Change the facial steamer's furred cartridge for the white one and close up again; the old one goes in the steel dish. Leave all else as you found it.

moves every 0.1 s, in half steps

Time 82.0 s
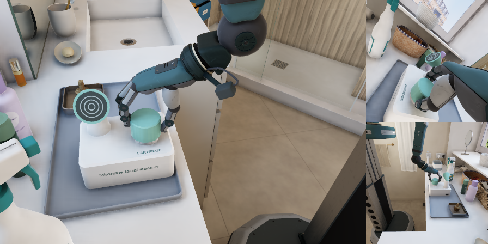C542 R486593358479597491403480512051t513513624i524579625m507580625e517460363

R498502504479520506500
R498502504484516505500
hold
R498502501497502502500
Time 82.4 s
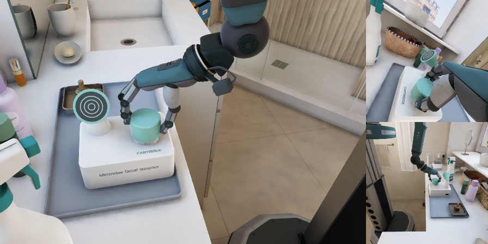C542 R486593358476596484405480522052t514513624i524579625m507579625e517462364

Rt503518498
hold
Rt502513499i500495500m499493499
Rt500504500i500498500m500498500
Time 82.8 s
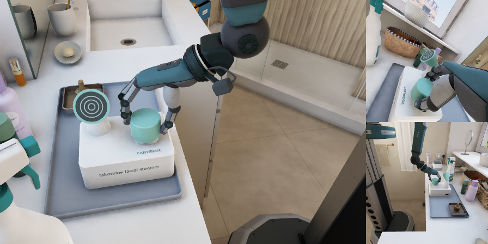C542 R486593358476596484405480523052t515512624i524579625m506579625e517462364

Rt499499500i500501500m500501500
Rt499497500i500503500m501503500
Rt499496500i500505500m500505500
R500502500t500492500i500509500m500509500
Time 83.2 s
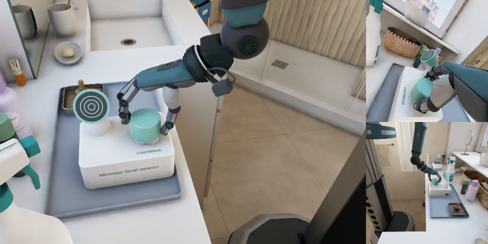C542 R486593358475596484405479523061t514508624i524584625m507584625e517462364

Rt501493500
R500500500t501497500
hold
hold
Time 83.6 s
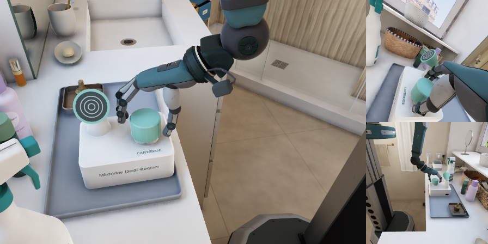C542 R486594358475595484405479523071t515503624i524590625m507590625e517462364

hold
hold
hold
hold
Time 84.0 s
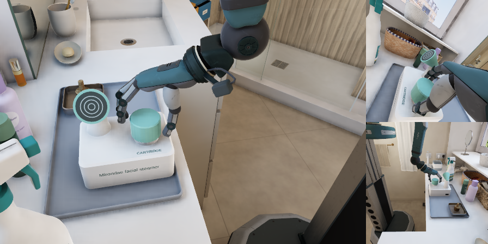C542 R486594358475595484405479523071t515503624i524590625m507590625e517462364

R500496500
R500480500
R500464500
R501458502506494495500
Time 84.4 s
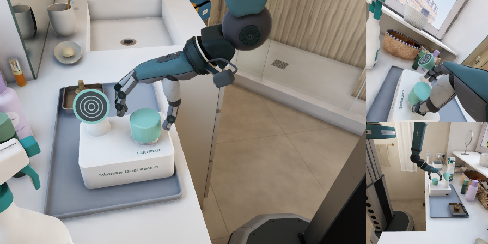C542 R486588358476596485405479522071t515504624i524590625m507590625e517458364

R504460502514488492500
R504474502517484489500
R503490500520480490500
R504498502523478490500
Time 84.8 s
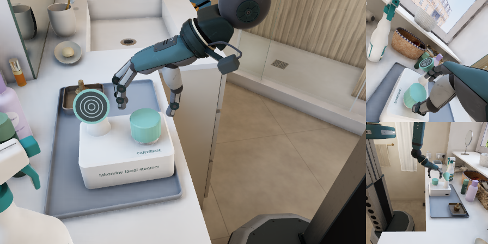C542 R487584359484599496401484506071t515504624i524590625m507590625e519449363

R502500503523476490500
R504500502523476490500
R504500502522476493500
R507500502521476494500
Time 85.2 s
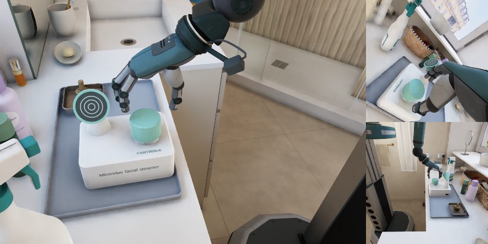C542 R488584360489599511401491486071t515504624i524590625m507590625e520446363

R507500502521474494500
R507500502522474496500
R507502502520474497500
R507506502519476498500
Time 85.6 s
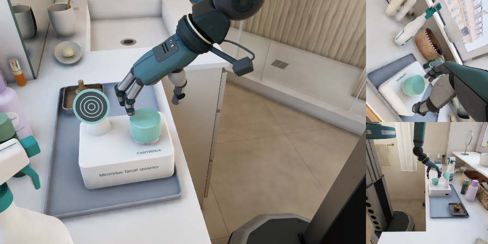C542 R490584361488596525406497466071t515504624i524590625m507590625e520445362

R504512502517480499500
R503520500510488500500
R503524500
R503518500
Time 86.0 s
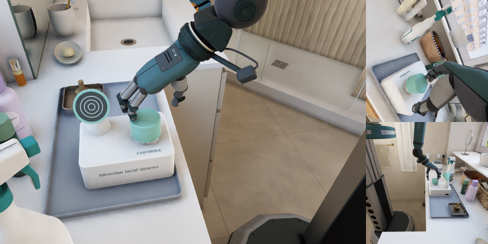C542 R490587361485594529409498459071t515504624i522589625m507590625e519448361

hold
hold
hold
R499514518501504494500
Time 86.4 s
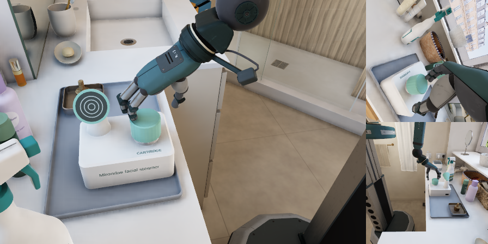C542 R490587361484594529409497459070t515504624i521588625m507590625e519449361

R499514528501506494500i504503500
R501514532502506493500i504502501
R507514532502506493500i505501501
R514514532502506493500
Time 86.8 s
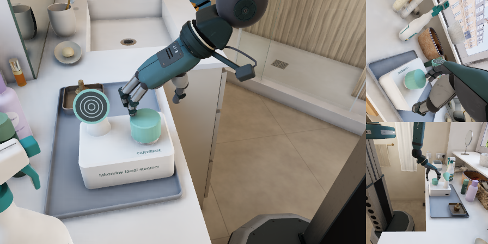C542 R491587365485594529407497463073t515504624i524594625m507590625e519449364

R520516530502506493500i503498501
R525514523i502494501
R529514518502502493500i502491501
R531514511i502488501
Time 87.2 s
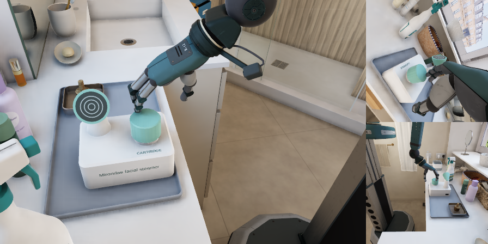C542 R495587368485594530406496465076t515504624i523599624m507590625e519449366

R532512503i503486501
R529512495501498492500i503484501
R524512489501496492500i504484501
R519512483502492493500i504485501
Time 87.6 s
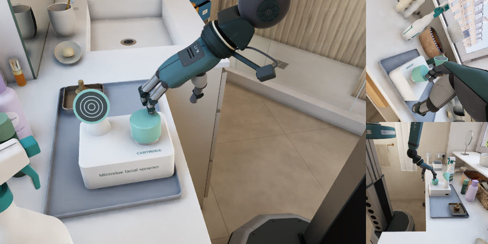C542 R499587366485594529407496464071t515504624i523591625m507590625e519450365

R511514482502492493500
R504514482501492492500i503489501
R499514483501492492500
R495514484i504492501
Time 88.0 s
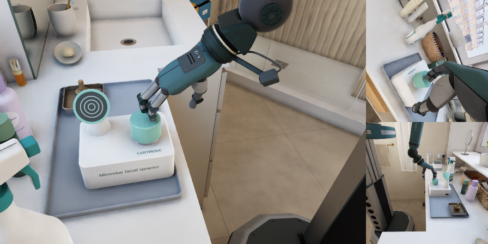C542 R498587361484594529409496460069t515504624i523586625m507590625e519450361

R489516486502494493500i504493501
R483516491i504495501
R480516497i504498501
R481516505i504500501
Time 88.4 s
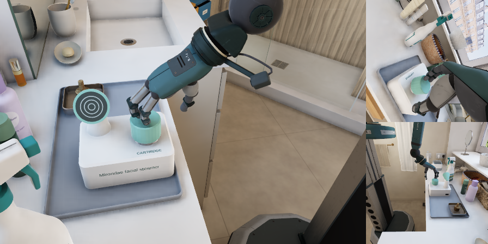C542 R494587359483594528409496458067t515504624i524582626m507590625e519449359

R480518510i504503501
R482518519504502492500i504504500
R485518524502504493500i504506500
R490518530502504493500i504506500
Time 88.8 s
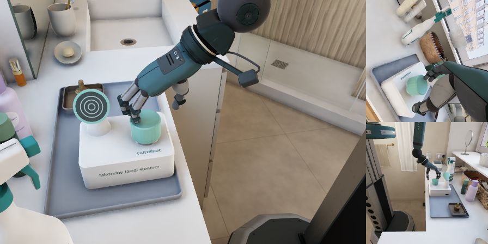C542 R490587360484594529409497459068t515504624i525584626m507590625e519449360

R495518534502506493500i503507500
R502518536502506493500i503507500
R508518537502506493500i502506500
R514518535502506493500
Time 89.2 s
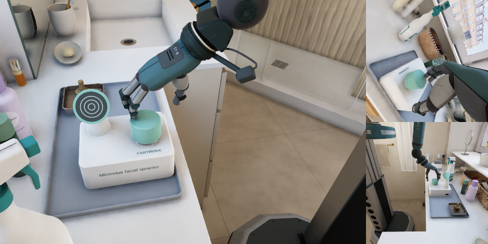C542 R491587365485595529407497463072t515504624i526593625m507590625e519449364

R519518531502506493500i501501501
R523516527i500498501
R527514522i500494501
R528514514i501490501
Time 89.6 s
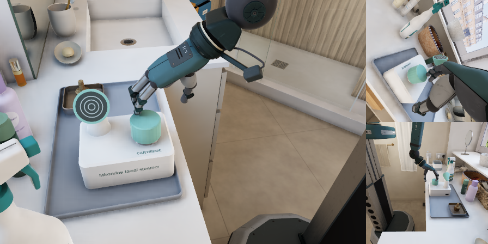C542 R495588368486594530406497465076t515504624i523601624m507590625e519450366

R529512505i501487502
R529512498501498492500i502484502
R526512491502496493500i503481502
R521512484502494493500i503480502
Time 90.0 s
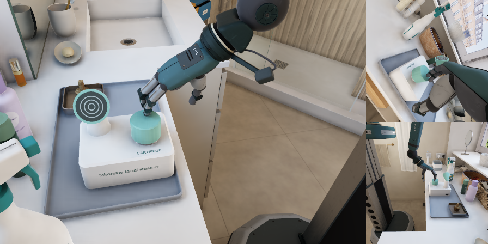C542 R499588366485594529407496464075t515504624i521597624m507590625e519451365

R514512482501492492500i503480501
R507514480501492492500i504482501
R501514479501492492500i504484500
R495516481503492490500
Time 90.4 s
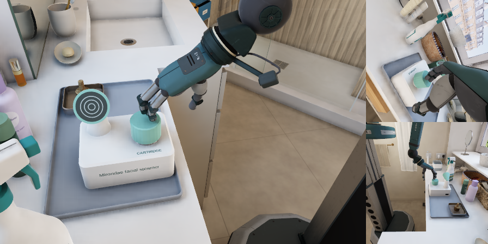C542 R498588361484594528409496460069t515504624i521585625m507590625e519451361

R489516486i505490500
R486516491502496493500i505493501
R482516496502496493500i506496501
R481518502i506500501
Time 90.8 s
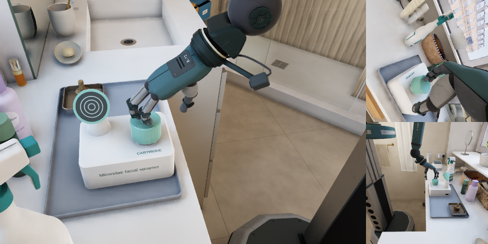C542 R494588359483594528410497457065t515504624i523577625m507590625e519450359

R482518509502500493500i505505501
R485520519502502493500i505508502
R489520526502504493500i504510502
R497520522i504510501
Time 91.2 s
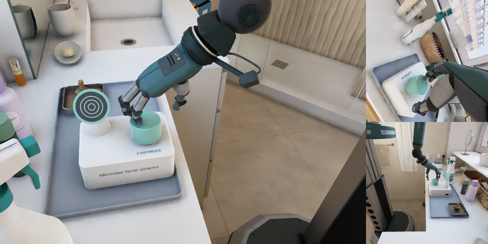C542 R491587360484594529409496459067t515504624i525582626m507590625e519450360

Ri503510500
Ri503511500
Ri503512500
Ri503513500
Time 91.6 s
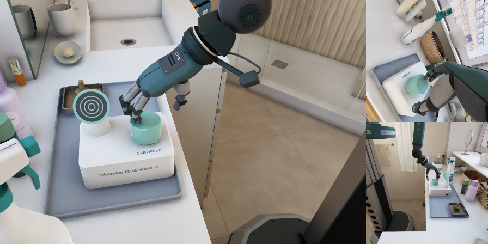C542 R491588361484594529409496459068t515504624i524584626m507590625e519450361

Ri503513499
Ri503514499
Ri504514499
Ri504514498
